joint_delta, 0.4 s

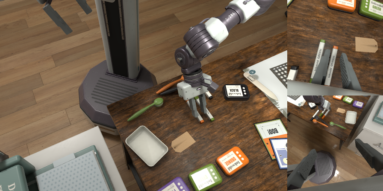R joints 112 22 -70 144 -64 3 -45, 318 71 1062, 13 62 -78, 99 -6 12, 104. L joints 3 87 -26 130 -67 -52 -12, 363 507 788, 41 40 -82, 69 -72 0, 26. Torso joints 647. Camera 806 439 1553, -51 -16 -85, -31 95 0

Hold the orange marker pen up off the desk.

R500501500500500500500500 L457508478452652495377500
